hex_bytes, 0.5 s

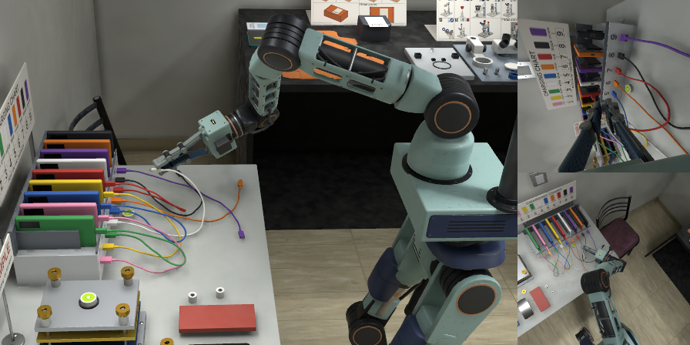R -199 907 1475, -84 35 -41, 22 92 33, 12. Base. Camera 1041, 2 53 85, 100 -4 0

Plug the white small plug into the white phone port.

88E7F6964B715E2965FF9800800800
